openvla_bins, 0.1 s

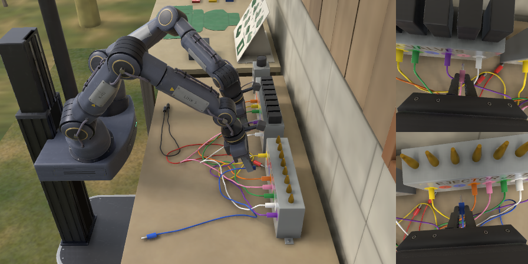R 164 109 1283, 39 75 54, -4 60 -80, 12. L 180 -19 1480, 39 75 53, -3 59 -81, 12. Base. Camera 1741, -4 -81 -59

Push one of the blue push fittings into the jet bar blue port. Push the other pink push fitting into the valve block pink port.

130 130 130 128 128 128 1 128 128 128 128 128 128 0 128 128 128
